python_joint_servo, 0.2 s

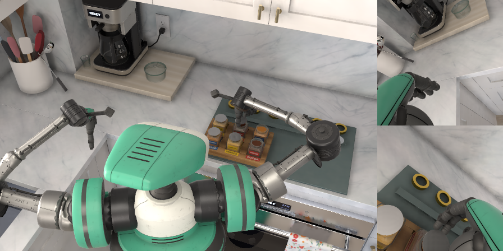R joints -33 114 41 116 70 -69 78, 515 -324 108, 0 1 -100, 88 -47 -1, 43, tips 15 16 124, 24 74 125, 7 74 125, -10 40 64, -21 39 58. L joints 112 78 -70 135 85 -92 57, 392 228 222, 0 0 -100, -100 0 0, 96, tips 15 12 123, 21 -106 124, 4 -106 125, -13 -107 122, -28 -104 102. Torso joints 251. Base. Camera -659 -8 1258, 71 -7 -70, -11 -99 -2
right.servo_j([-0.577, 1.995, 0.720, 2.016, 1.230, -1.211, 1.355])
right.gripper.move(0.043)
right.move_thumb(0.015, 0.016, 0.124)
right.move_index(0.024, 0.074, 0.125)
right.move_middle(0.007, 0.074, 0.125)
right.move_ring(-0.010, 0.040, 0.064)
right.move_little(-0.021, 0.039, 0.058)
left.servo_j([1.946, 1.354, -1.230, 2.357, 1.487, -1.602, 0.989])
left.gripper.move(0.096)
left.move_thumb(0.015, 0.012, 0.123)
left.move_index(0.021, -0.106, 0.124)
left.move_middle(0.004, -0.106, 0.125)
left.move_ring(-0.013, -0.107, 0.122)
left.move_little(-0.028, -0.104, 0.102)
torso.move(0.251)
base.move(0.000, 0.000, 0.000)

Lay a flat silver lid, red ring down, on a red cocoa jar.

right.servo_j([-0.595, 1.993, 0.706, 2.026, 1.203, -1.192, 1.378])
right.gripper.move(0.040)
right.move_thumb(0.015, 0.018, 0.124)
right.move_middle(0.007, 0.073, 0.125)
right.move_ring(-0.010, 0.040, 0.065)
right.move_little(-0.021, 0.039, 0.059)
